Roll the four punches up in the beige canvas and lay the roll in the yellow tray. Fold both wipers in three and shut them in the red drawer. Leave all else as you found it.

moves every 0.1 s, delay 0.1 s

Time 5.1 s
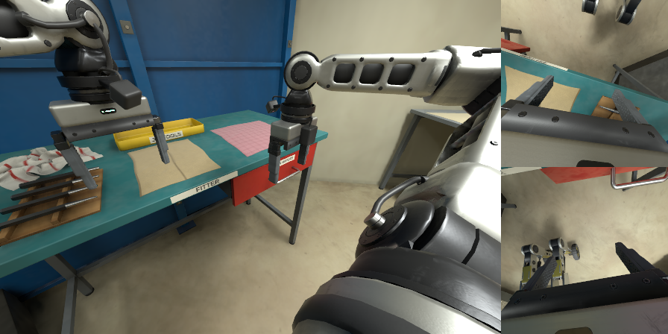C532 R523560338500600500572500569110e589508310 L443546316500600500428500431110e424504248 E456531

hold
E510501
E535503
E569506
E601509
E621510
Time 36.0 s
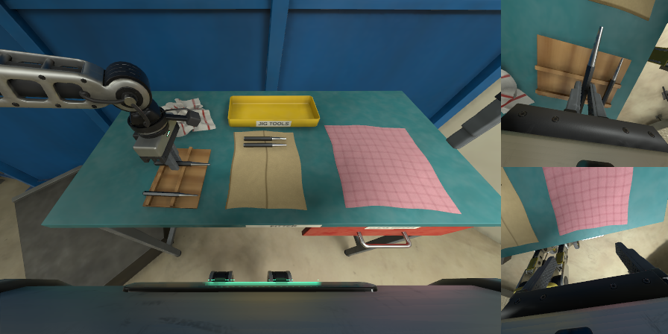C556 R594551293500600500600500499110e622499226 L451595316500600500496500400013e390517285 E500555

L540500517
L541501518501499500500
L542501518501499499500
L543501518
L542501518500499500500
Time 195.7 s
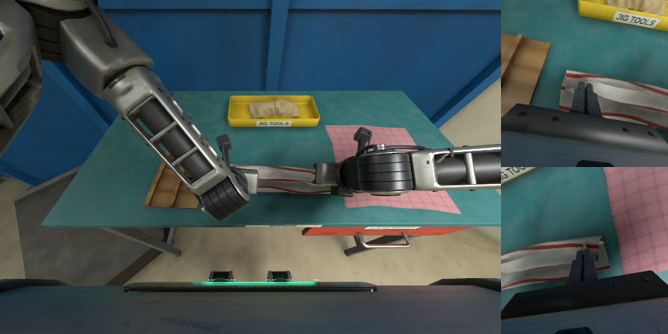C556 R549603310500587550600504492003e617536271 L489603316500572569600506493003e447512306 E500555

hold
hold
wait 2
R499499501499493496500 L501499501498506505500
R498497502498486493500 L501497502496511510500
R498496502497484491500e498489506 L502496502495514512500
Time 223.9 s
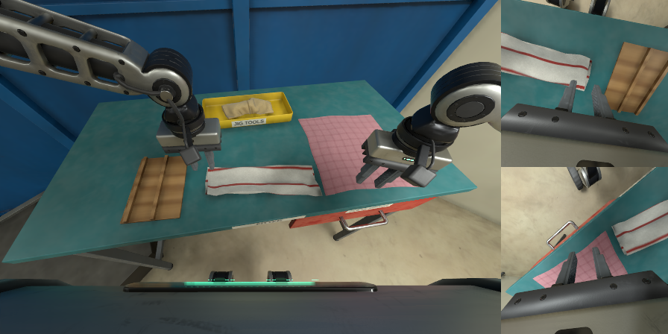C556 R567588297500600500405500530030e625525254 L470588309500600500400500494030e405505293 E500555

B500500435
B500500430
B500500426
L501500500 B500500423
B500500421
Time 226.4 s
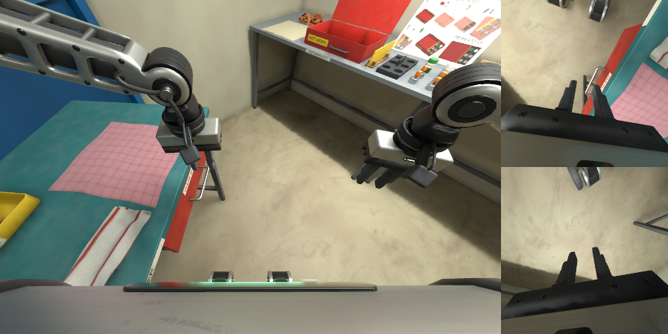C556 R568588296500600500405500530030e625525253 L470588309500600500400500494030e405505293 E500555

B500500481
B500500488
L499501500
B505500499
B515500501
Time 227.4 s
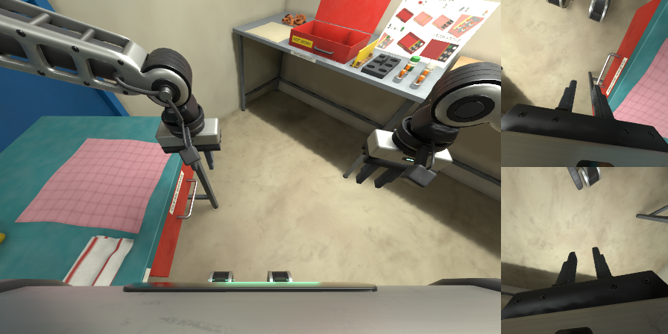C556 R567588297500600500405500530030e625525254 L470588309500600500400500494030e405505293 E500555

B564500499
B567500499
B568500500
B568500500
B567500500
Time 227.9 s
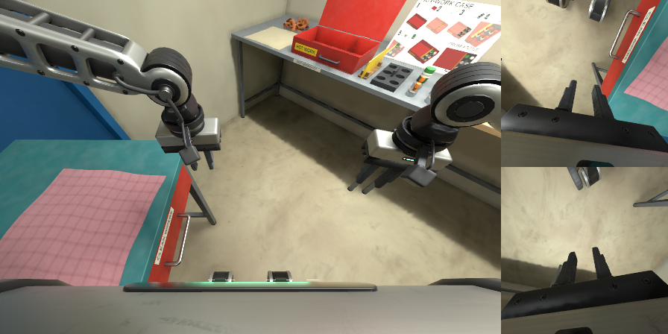C556 R567588297500600500405500530030e625525254 L470588309500600500400500494030e405505293 E500555

B563500500
B558500500
B551500500
B543500500
B534500500
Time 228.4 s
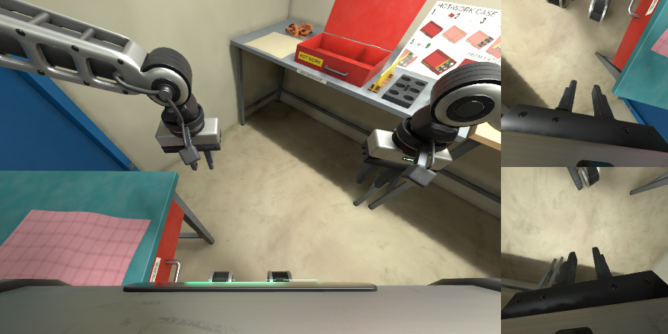C556 R567588297500600500405500530030e625525256 L470588309500600500400500494030e405505295 E500555

B525500500
B515500500
B505500501
B500500505
B499500511
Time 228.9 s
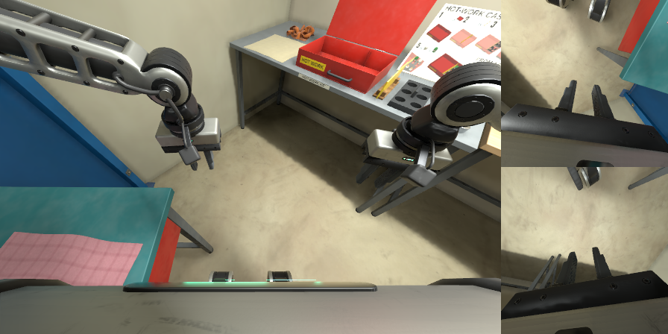C556 R567588297500600500405500530030e625525253 L470588309500600500400500494030e405505293 E500555

B500500518
B500500525
R499500500500499500500 B500500532
R499500500 B500500539
L499500500 B501500545
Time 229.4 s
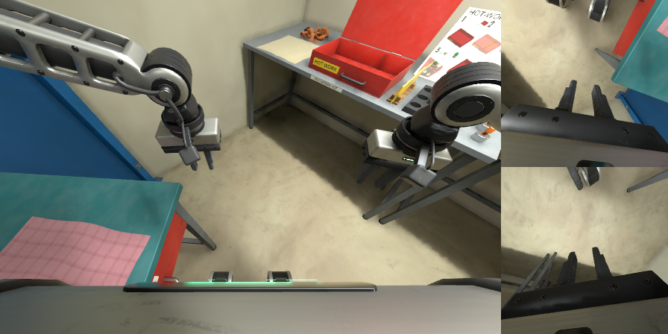C556 R567588297500600500405500530030e625525254 L470588309500600500400500494030e405505293 E500555

R500500501 B501500551
B500500556
B500500561
B500500565
B500500570
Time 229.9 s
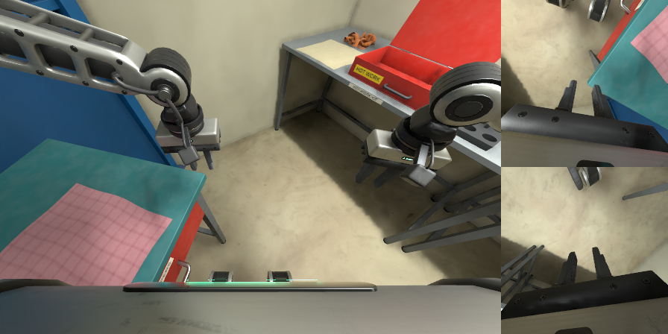C556 R567588297500600500404500529030e625525254 L469588309500600500400500494030e405505293 E500555

B500500574
R499500500 B500500577
B500500580
L500500500499499500500 B500500583
B500500585
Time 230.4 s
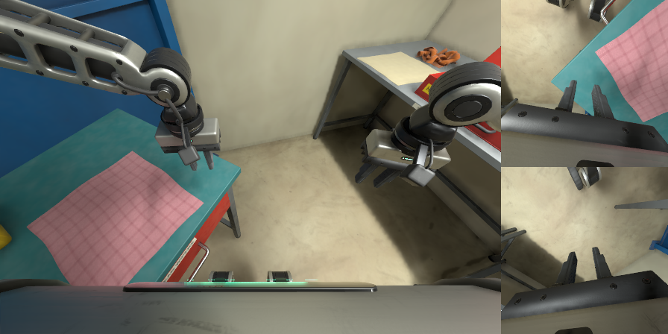C556 R567588297500600500404500529030e625525254 L469588309500600500400500494030e405505293 E500555

L499500500500500500500 B500500585
B500500586
B500500586
B500500586
B500500584
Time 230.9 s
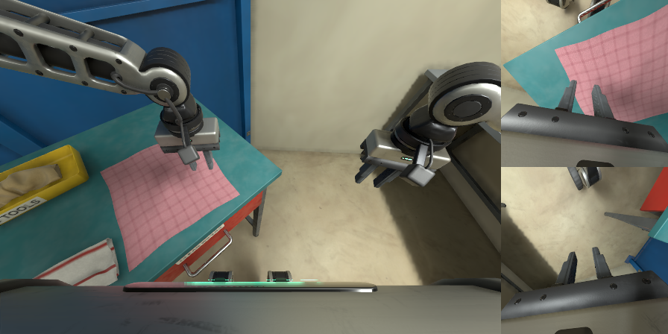C556 R567588297500600500404500529030e625525255 L469588309500600500400500493030e404506293 E500555

B500500583
B500500581
B500500578
B500500574
B500500571
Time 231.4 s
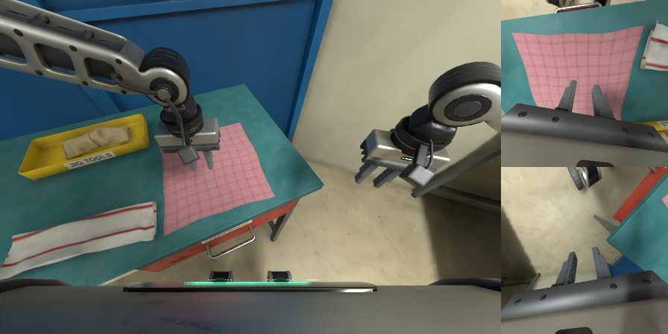C556 R567588297500600500404500529030e624525258 L469588309500600500400500493030e402506290 E500555

L501500500 B500500567
B500500563
B500500557
B500500552
B500500546
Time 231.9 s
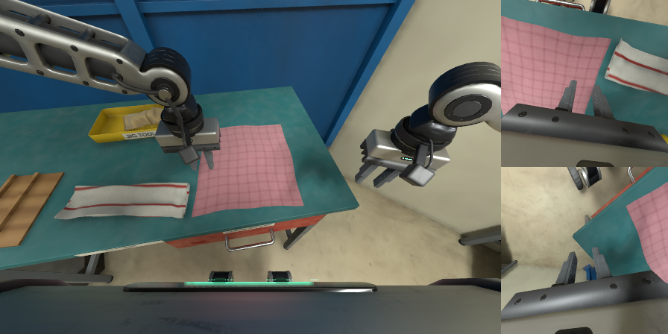C556 R567588297500600500404500529030e625525255 L469588309500600500400500493030e405506293 E500555

B500500540
R501500499 B500500533
B500500527
B500500520
L501500500 B500500514
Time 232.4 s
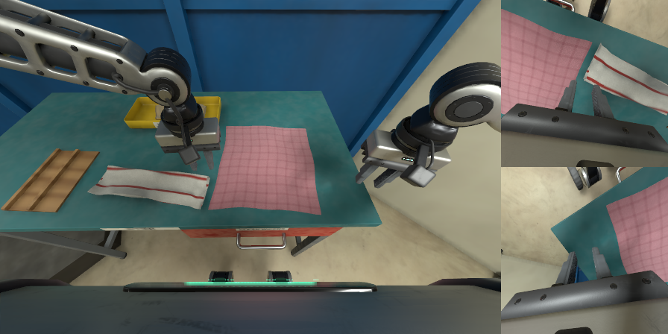C556 R567588297500600500404500529030e625525254 L469588309500600500400500493030e405506293 E500555

hold
hold
hold
hold
R496503499500508500500 L501503498500492500500
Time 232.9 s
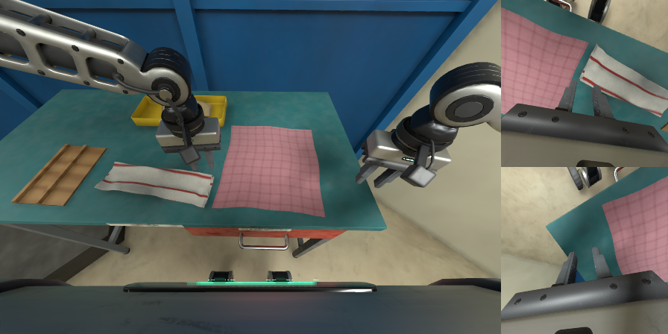C556 R567588297500600500404500529030e625525254 L470588309500600500400500493030e405506293 E500555

R491506498500515500500 L503506496500485500500
R489507498500518500500 L504508495500482500500
R489507497500519500503 L504507495500481500503
R490507497500519500500 L504507495500481500500
R490507497500518500500 L504507495500482500500
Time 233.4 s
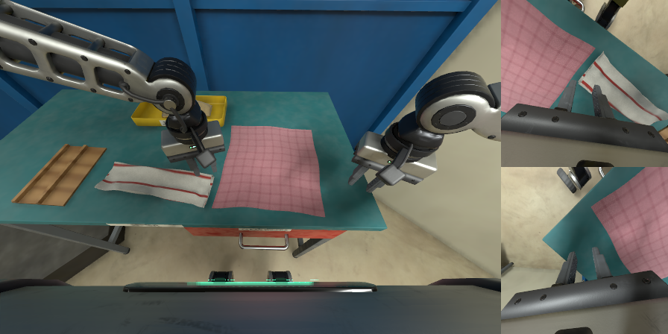C556 R563591296500600500415500552032e624525258 L471591307500600500405500469033e407506294 E500555

R490508498500518500500 L504507495500482500500
R489507498500519500500 L504507495500481500500e506498503
R490507497500519500500 L504507494500481500500
R490507497500518500503 L503507495500482500503
R490507498500518500500e495499511 L503507495500482500500
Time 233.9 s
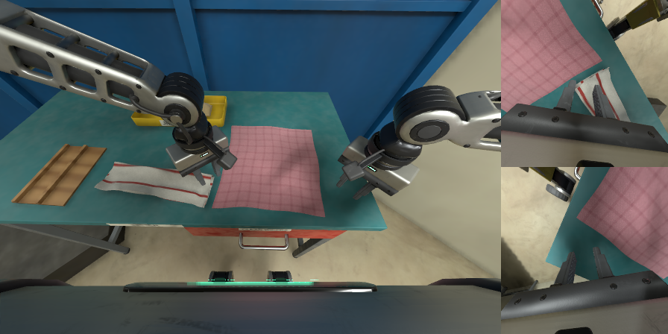C556 R558595295500600500437500578033e621526264 L473595304500600500421500438033e410506296 E500555

R489507498500519500500e494500512 L504508495500482500500
R489507497500519500500e494499512 L504508495500481500500
R490508497500518500500e494503511 L504507495500481500500
R490507498500518500500e495504510 L504507495500482500500
R490507498500519500500e494502511 L504507495500482500500
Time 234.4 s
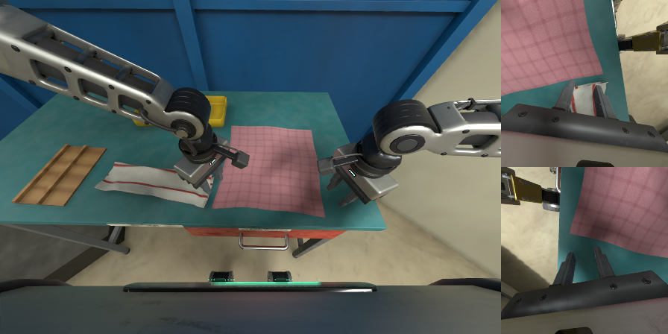C556 R553598293500600500464500593036e618527270 L475599302500600500444500417036e413508298 E500555

R490507498500519500500 L503507495501481500500
R489507498500518500503 L503507495501481500503
R489507497500518501500 L504507495500482500500
R490506498501518500500 L504506495500483500500
R494504498500511500500 L503504497500489500500
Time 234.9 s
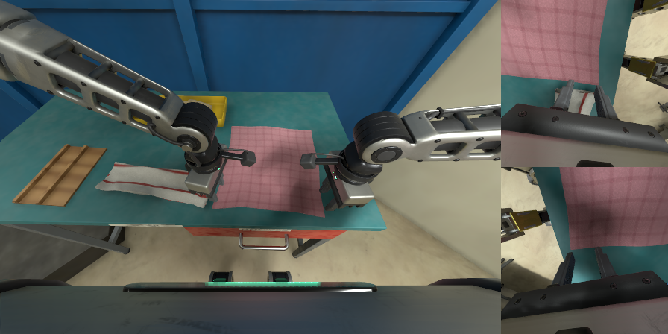C556 R547603292500600500501500600039e614529276 L477603299500600500478500402039e416510300 E500555

hold
hold
R500500500500500500500 L500500500
hold
hold
R500506500 L500505500
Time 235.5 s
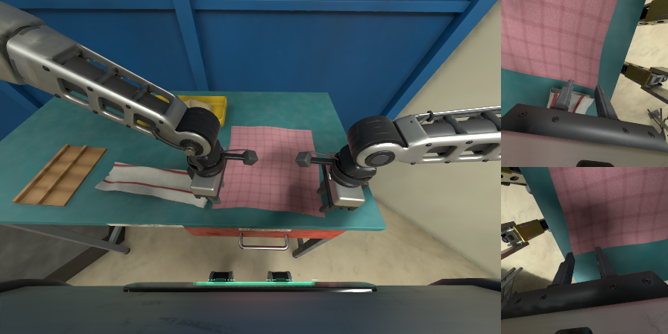C556 R545604292500600500511500599039e613530278 L478604298500600500488500401039e417511301 E500555

R500511499 L500511500
R499513499 L500514501
R499513500 L500513501
R500514500 L500513500
R500513500 L500512500e504505502
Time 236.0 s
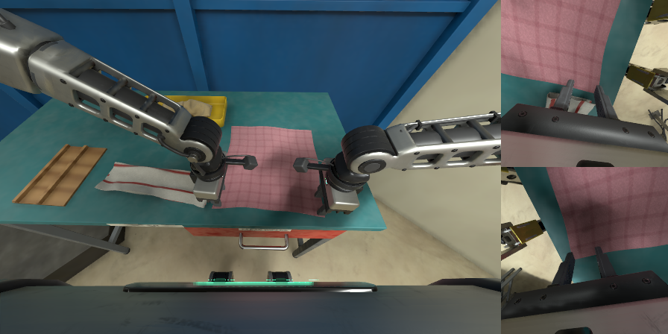C556 R545609291500600500511500599039e612532279 L478609298500600500488500401039e418514302 E500555

R500508500e499501502 L500508500
R500502500500500500494e500498501 L500503501500500500494
R500502501
R500502502500500500492 L500503502500500500490
R500502503 L500503503500500500490
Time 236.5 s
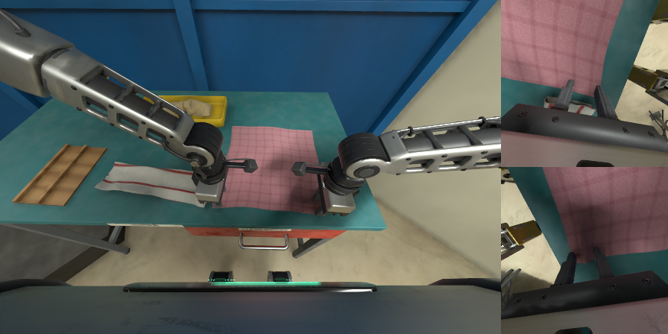C556 R545612292500600500511500599033e612533279 L478612299500600500488500401039e419515303 E500555

R501502503500500500495 L500503503500500500490
R501502503 L500503503
R501502503500500500495 L500503503500500500490
R500502503 L500503503500500500490
R500502503500500500494 L500503503500500500490
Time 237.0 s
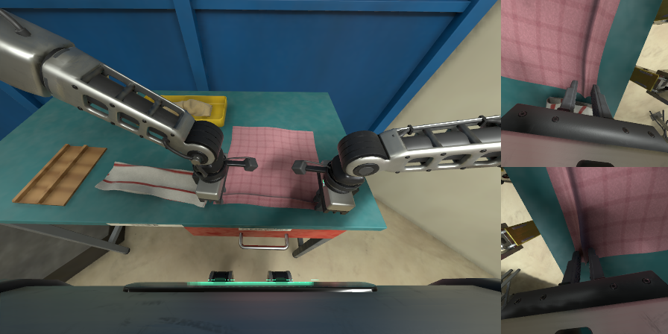C556 R545612293500600500510500599015e612533279 L478612300500600500488500401024e419515303 E500555

R501502504 L500503503500500500490
R501502503500500500497 L500503503
R501502503 L500503503500500500497
R500502503 L499503503
R500502504 L499503503
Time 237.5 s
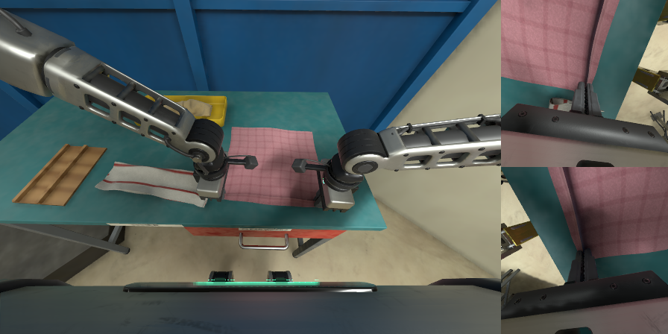C556 R545612294500600500510500599003e612533280 L478612301500600500488500401003e419515303 E500555

L500503503
R501502503
hold
hold
R500502501
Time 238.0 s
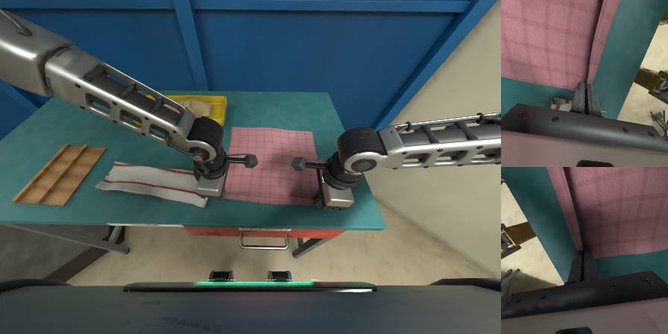C556 R545612295500600500510500599003e611533280 L478612302500600500488500401003e419515303 E500555

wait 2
R501492503 L500493503
R501482507 L500483507499500500500
R502476514498500500500 L502476514498500500500
R503476519496500500500 L503476520496500500500
R504482523495500500500 L504482523495500500500
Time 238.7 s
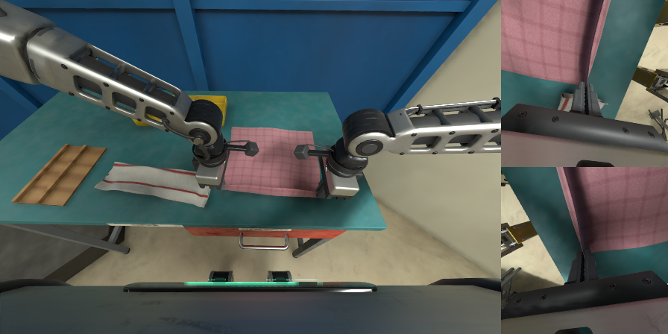C556 R546604299500600498510502599003e612530279 L479604306500600498488498401003e418512302 E500555

R504489523495500500500 L504489523495500500500
R504493522495500500500 L504493522495500500500
R504494522496500500500 L503495521496500500500
R504499522497500500500 L503500522497500500500
R503504522497500500500e492499509 L503504522498500500500
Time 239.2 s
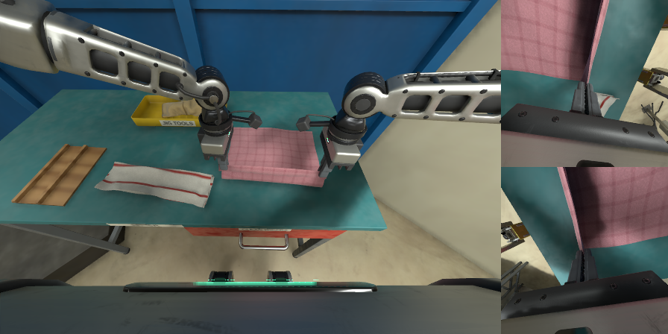C556 R548599311500599490510510599003e610527282 L481599317500599490488490401003e419513302 E500555

R504507522e490500510 L504507522498500500500
R504508521498500500500 L503508522498500500500
R503511518500500500500 L503511519
R503513516 L502513516502500500500
R503515515503500499500 L502515514503500501500
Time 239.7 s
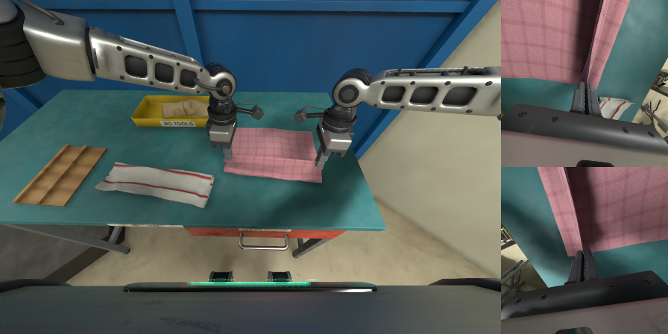C556 R550604321499599487510513599003e605529286 L483604328500599486488486402003e424519305 E500555

R502514514 L502514514503500501500
R502509509502500500500 L501509509502500500500
hold
hold
hold
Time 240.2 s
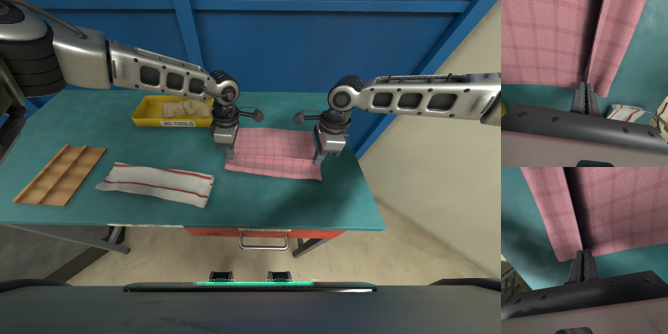C556 R551608326500599490510510599003e603531288 L484609333500599490488490401003e427523306 E500555

hold
R499496497501500500500 L499490493502500500500
R499492494502500500500 L498480485504500500500
R499491493 L498481482504500500500
R499493493501500500500 L498488483e494484495
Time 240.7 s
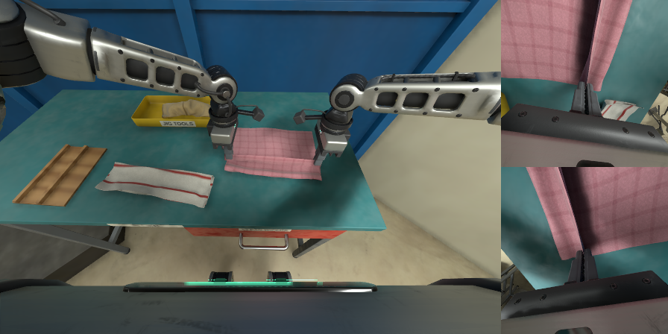C556 R550606325500600492510508599003e605530287 L483603329500600494488494401003e425519305 E500555

R499495493501500500500 L498492484502500500500e494487495
R499496493 L498493485e493489495
R499497494 L498495486501500500500
R499500496e501496499 L498499490
R501502500 L500505500499500500500
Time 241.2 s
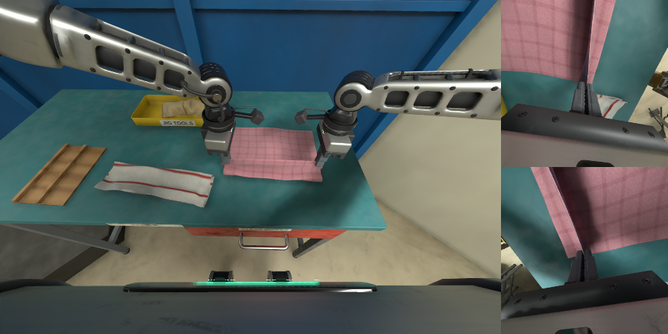C556 R549603321499600493510507599003e607529285 L482599322500600497488497401003e421512303 E500555

R501504504 L501509509498500500500
R502505506499500500500 L501511513497500501500
R502505506 L502510514
R501505505499500500500 L502510513498500500500
R501505505 L501510512
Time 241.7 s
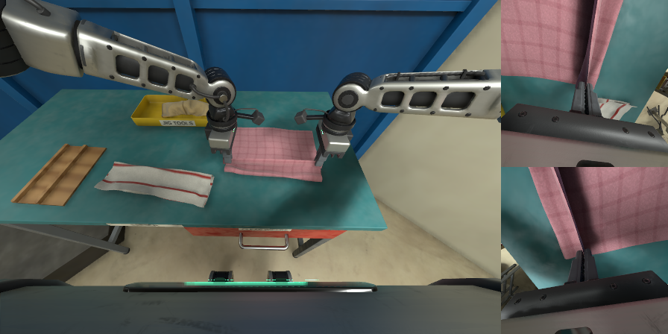C556 R550605323499600492510508599003e606529286 L483603326500600493488493401003e423516304 E500555

R501505505 L501511511499500500500
R501505504 L501509510499500500500
R501503502 L501506506
L500502502
hold
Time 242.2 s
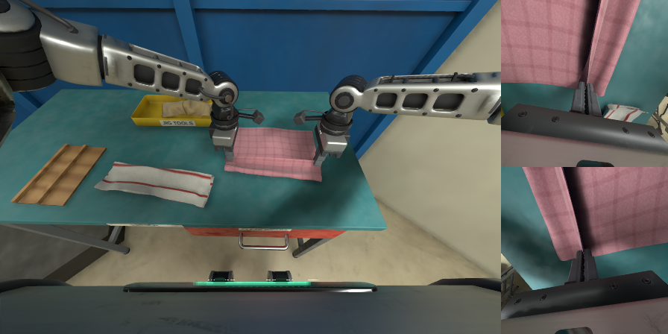C556 R550608325499600491510509599003e604530287 L483608331500600491488491401003e426521306 E500555

hold
hold
R500501497505500499533 L499500497505500500533
R500500495509500499500 L499500495509500500500
R499499495507500500500 L500499495507500500500
hold
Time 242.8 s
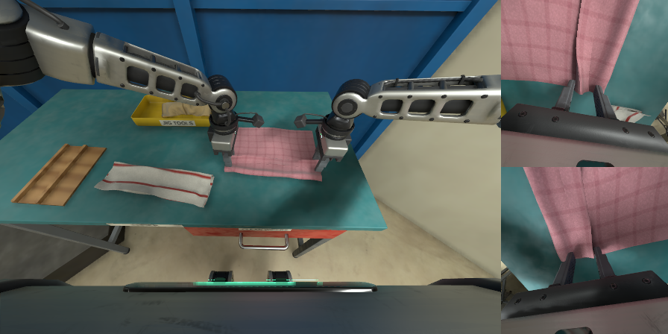C556 R550607324500600499510501599036e606530286 L483608329500600499488499401036e425519305 E500555

hold
hold
hold
hold
R500504503500500500503 L500503504500500500503
R500506507 L499506507
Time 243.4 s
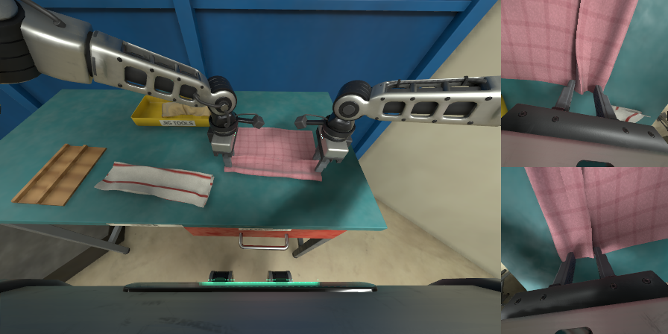C556 R550608324500600500511500599036e607530285 L483608329500600500488500401036e425518305 E500555

R501506508500500500497 L500506508500500500497
R501504508500500500491 L501504508500500500490
R501502508 L501502508500500500493
R501501509500500500495 L501501508500500500495
R501500509 L501501508500500500495
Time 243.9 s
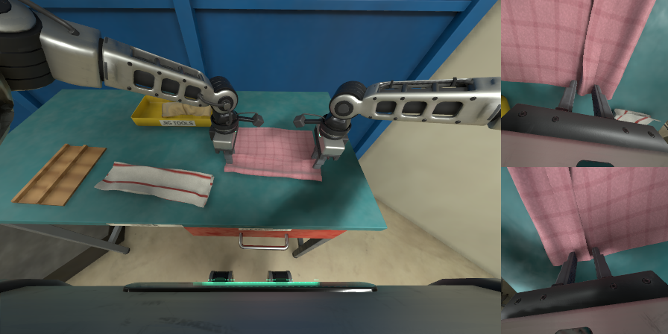C556 R551610328500600500511500599025e605531286 L483610334500600500488500401030e426520306 E500555

R501500508500500500495 L501500508500500500490
R501500508 L501500508
R501500508500500500495 L501500508500500500495
R501500507 L501500508
R501500506 L501500506
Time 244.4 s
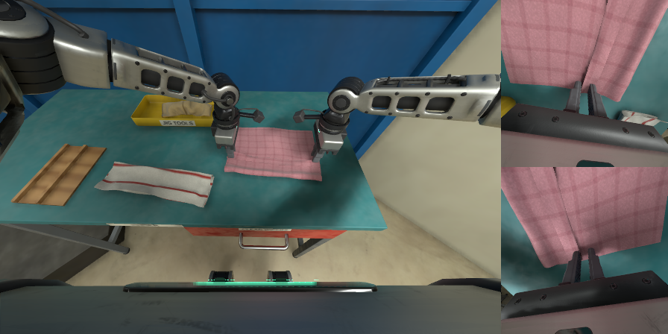C556 R551610332500600500511500599015e603532288 L484610337500600500488500401015e428522306 E500555

L501500504
hold
R500500500
hold
R500499500
R500496500 L500496500
R500493497501500500500 L500493498501500500497
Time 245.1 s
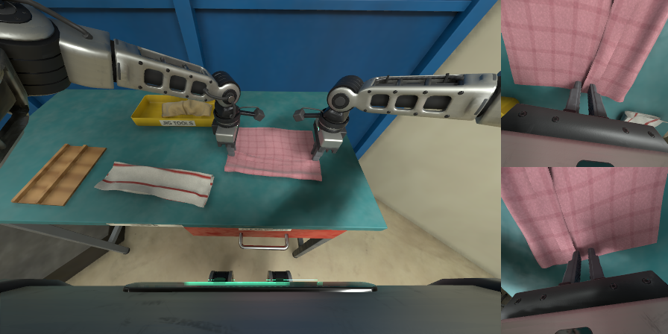C556 R552610334500600500511500599015e603532288 L484610339500600500488500401015e429523306 E500555

R497495478503500500500e512492490 L499494488503500500500
R495499461505500500500 L498499479505500500500
R496506468504500500500 L499505484504500500500
R498511488 L499511494502500500500
R500509500 L500510500
